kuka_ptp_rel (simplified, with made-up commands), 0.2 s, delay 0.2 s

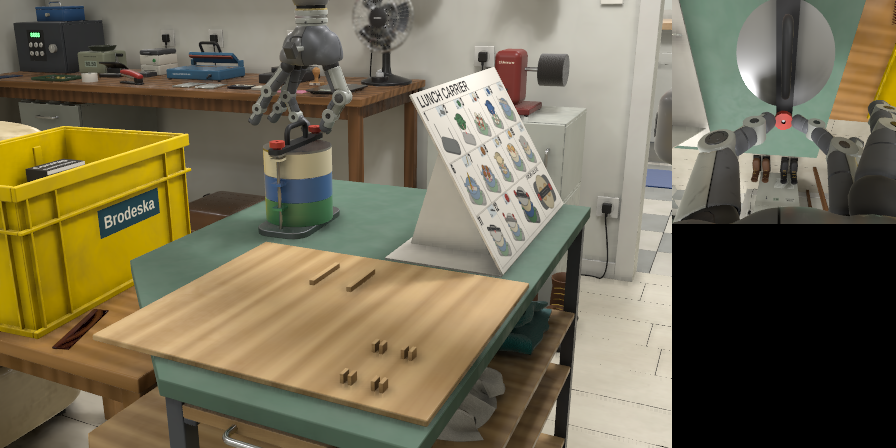R joints 17 64 14 45 -38 86 -36, 793 -149 180, 0 0 -100, 100 7 0, 20, tips 0 -24 175, 30 113 166, 0 20 178, -30 106 171. Torso joints 759. Base. Camera 59 1044 415, 48 -83 -30, -87 -50 -2

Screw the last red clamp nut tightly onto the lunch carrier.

PTP_REL {A1 -0.27, A2 -0.06, A3 -0.83, A4 -0.15, A5 0.79, A6 0.18, A7 20.57}
GRIP(5.7)
SET_thumb({thumb_x 0.0, thumb_y -1.0, thumb_z 1.5})
SET_index({index_x 0.0, index_y -2.3, index_z 1.6})
SET_ring({ring_x 0.0, ring_y -1.8, ring_z 0.6})
SET_torso({t1 -1.2})
